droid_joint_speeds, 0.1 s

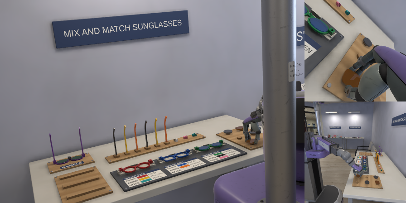R joints 36 81 75 27 -54 -50, 603 -302 19, -1 0 -100, 100 4 -1, 29, tips 15 23 122, 24 67 123, 6 68 123, -8 30 75, -17 32 66. Torso joints 699. Base. Camera -443 560 534, 91 -36 -22, -39 -92 -10

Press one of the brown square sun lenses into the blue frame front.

[-0.02, 0.18, -0.017, -0.07, -0.15, 0.12, 0.84, 0.000, 0.000, 0.000, 0.000, 0.000, 0.000, 0.000, 0.000, 0.000, 0.001, -0.005, -0.014, -0.006, 0.007, -0.018, 0.000, 0.000, 0.000, 0.00]
